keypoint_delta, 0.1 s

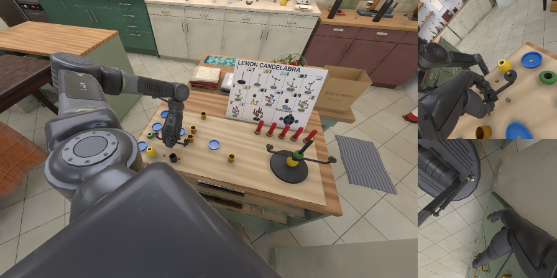R 249 729 -245, -47 48 -74, 42 86 30, 96, tips 15 -12 123, 24 105 124, 6 106 125, -10 40 66, -21 39 60. L -166 571 419, 1 100 0, 30 -1 95, 25, tips 14 -28 124, 23 -68 125, 6 -68 125, -10 -41 57, -21 -41 52. Base. Head 44 53. Camera 1465, 0 80 60, 100 0 0

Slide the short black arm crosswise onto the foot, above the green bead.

R501500500t500500500i499500500m500500500r500500500l499500501 L549472492491499486509499513t502482494i499511497m500508497r500500500l500500499 B500500500
